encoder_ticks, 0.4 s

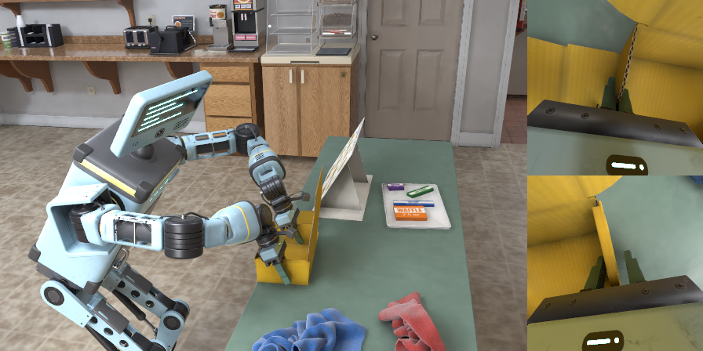R joints 131 24 -109 98 -112 73 -101, 603 -111 27, 43 -9 -90, -1 -100 10, 32. L joints 128 30 -106 99 -112 67 -108, 608 125 18, 42 -3 -91, -6 -100 0, 2. Torso joints 308. Base. Camera 837 -1436 952, -20 89 -40, 98 19 -5
3543,2324,810,3159,777,2876,897,32,3503,2393,847,3171,771,2808,821,2,308,0,0,2048

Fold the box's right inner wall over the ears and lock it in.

3530,2352,822,3168,763,2831,902,23,3494,2389,843,3166,768,2803,823,27,308,0,0,2048
